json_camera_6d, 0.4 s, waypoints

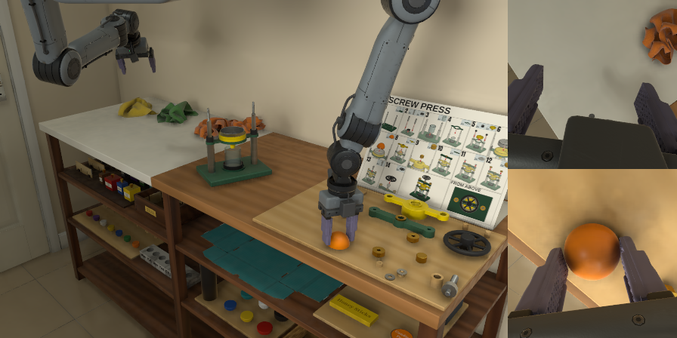R 208 166 1143, 1 92 40, 96 -12 25, 53. L -408 -357 1650, -1 53 85, 100 -7 5, 94. Base. Camera 648, -2 -92 -40
{"right": {"position": [0.208, 0.166, 1.143], "rotation": [-0.273, -0.381, 0.883, 0.962, -0.121, 0.245], "gripper": 0.053}, "left": {"position": [-0.408, -0.357, 1.650], "rotation": [-0.083, -0.843, 0.531, 0.997, -0.067, 0.049], "gripper": 0.094}, "base": [0.000, 0.000, 0.000]}

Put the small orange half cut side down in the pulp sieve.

{"right": {"position": [0.138, 0.059, 1.218], "rotation": [-0.273, -0.380, 0.884, 0.962, -0.122, 0.244], "gripper": 0.052}, "left": {"position": [-0.408, -0.357, 1.650], "rotation": [-0.083, -0.843, 0.531, 0.997, -0.067, 0.049], "gripper": 0.094}, "base": [0.000, 0.000, 0.000]}
